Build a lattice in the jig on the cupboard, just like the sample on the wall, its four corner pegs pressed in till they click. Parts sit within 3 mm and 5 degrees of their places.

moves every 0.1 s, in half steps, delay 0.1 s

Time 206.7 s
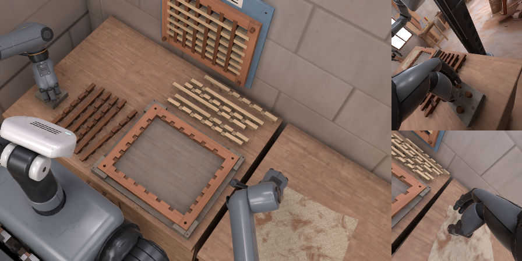C561 R579821374500600501558499581040t517518623i526575625m506575625r487540566e550774264 L400839465500600500457500590009t517466624i525440624m506441625r487460567e354755420

Lt500495500m500506500
Lt500500499i500501500m500501500
Lt502486494i500506497m500506496r500500498
Lt504471487i499513494m500513492r500500497
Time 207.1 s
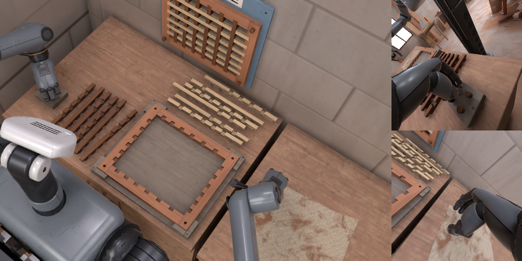C561 R579821374500600501558499581040t517518623i526575625m506575625r487540566e550774264 L401839465500600500457500590006t517465623i525442625m506443625r487460567e354755420

Lt505463481i499518492m500518490
Lt505466482m500518489r500500497
Lt504469485m500518490r500500497
Lt503477490i499514495m500515492r500500497
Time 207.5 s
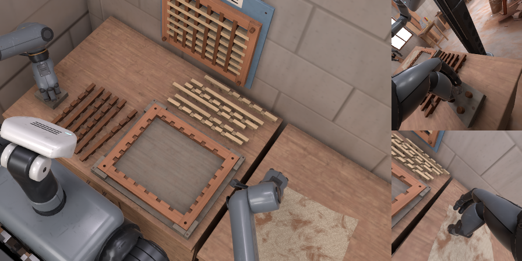C561 R579821374500600501558499581040t517518623i526575625m506575625r487540566e550774264 L401839465500600500457500590003t517461622i525442624m506442625r487460563e354755420

Lt503478490i499513495r500500497
Lr500500497
L500494500
L500482500r500499498
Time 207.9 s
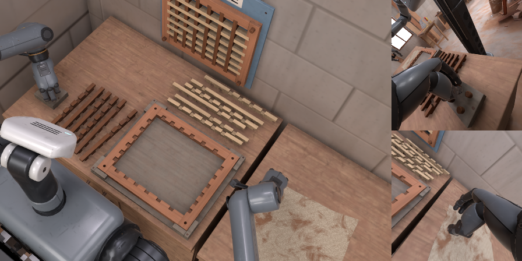C561 R579821374500600501558499581040t517518623i526575625m506575625r487540566e550774264 L401839465500600500457500590003t517461622i525442624m506442625r487460559e354755420

L507466492
L520452480500498500500
L542456460500496500500r500499499
L565474440500494500500
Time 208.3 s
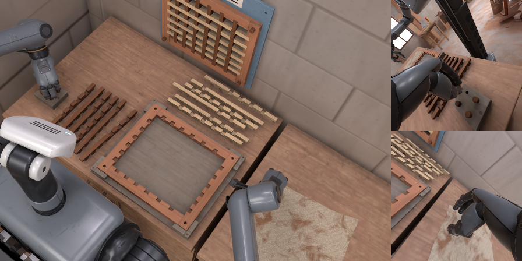C561 R579821374500600500558500581040t517518623i526575625m506575625r487540566e550774264 L405830461500600501456499590003t517461622i525442624m506442625r487458558e352748419

L576490428498494499500
L580498426498492499500t504474488i499515494m500517491r500499499e500488500
L580500426498492499500t505471485i499517492m500518489e503492503
L580500426498494499500t505468483i498519491m500520488
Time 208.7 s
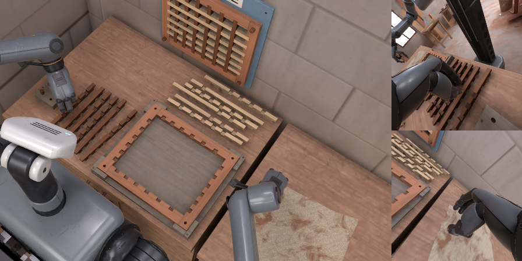C561 R579821374500600500558500581040t517518623i526575625m506575625r487540566e550774264 L422829446499600500451499587003t517461622i524442624m506442625r486457557e352745418

L580498426498494499500
L580500426501494498500
L580500426501492498500
L580500426498492499500
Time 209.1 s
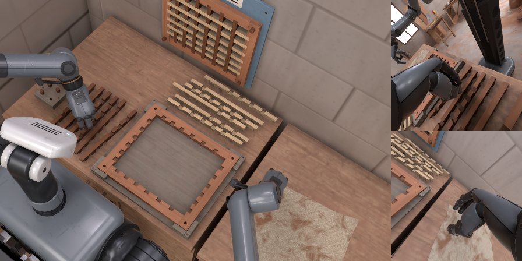C561 R579820374500600500558499581040t517518623i526575625m506575625r487540566e550774264 L439829430499600501447499585002t517461622i524442624m506442625r486457556e354751420

L580498426498494499500
L580500426500494497500t505471485i499517493m500519489
L580500426500492497500t505470485
L578498425500492500500t505468483i499518492m500520488
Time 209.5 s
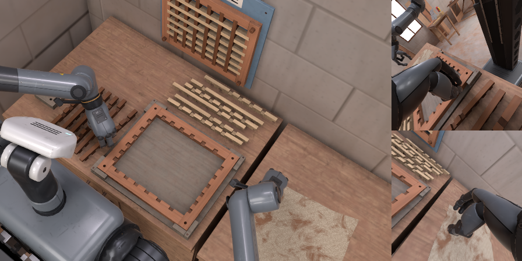C561 R579821374500600500558499581040t517518623i526575625m506575625r487540566e550774264 L456830414499600500443500582002t517461622i524442624m506442625r486457556e360763424

L578498425500494500500
L580500426500494497500
L580500426500494497500
L580500426501494498500
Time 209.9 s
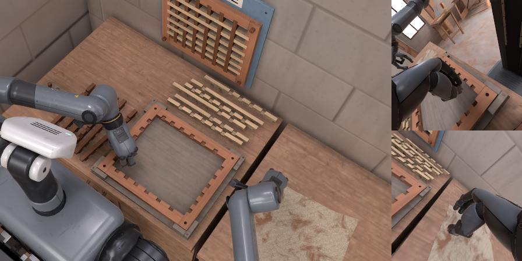C561 R579821374500600500558500581040t517518623i526575625m506575625r487540566e550774264 L474830398499600500439500579002t517461622i524442624m506442625r486457556e373777427

L580500426500492500500
L578500428498492499500
L578500428500494497500
L577500426501494498500
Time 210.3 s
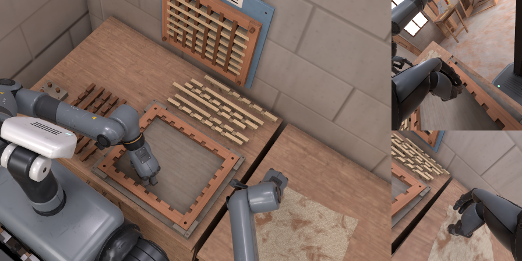C561 R579821374500600500558500581040t517518623i526575625m506575625r487540566e550774264 L491830382500600500435500576002t517461622i524442624m506442625r486457556e393788427

L577500426500492500500
L578500428500492500500
L578502428500494497500
L577502429500494497500
